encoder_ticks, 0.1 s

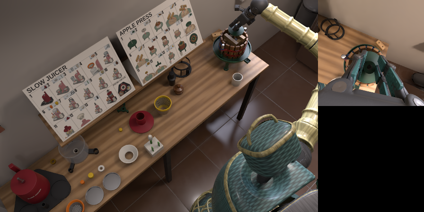R joints 108 69 87 91 -89 -78 8, 826 -531 1056, 44 8 -89, 24 -97 3, 31. Torso joints 526. Base. Camera -47 446 2323, 45 -22 -87, -52 -85 -5
3282,2832,3038,3082,1038,1163,2139,31,526,0,0,2048

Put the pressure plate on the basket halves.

3281,2833,3037,3083,1038,1165,2139,16,526,0,0,2048
